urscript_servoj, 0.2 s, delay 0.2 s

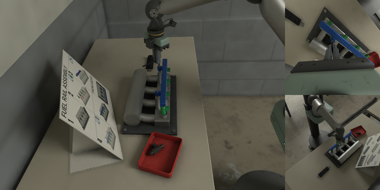R joints 45 44 44 74 -30 74 -45, 611 -209 171, 0 0 -100, -69 73 0, 4. Torso joints 516. Camera 542 707 729, 12 -77 -63, -99 -10 -8
servoj([0.7911, 0.7615, 0.7666, 1.2918, -0.5227, 1.2869, -0.7809])
rq_move(245)
set_torso([0.516])

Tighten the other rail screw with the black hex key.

servoj([0.7690, 0.7587, 0.7229, 1.2847, -0.4912, 1.2769, -0.4936])
rq_move(255)
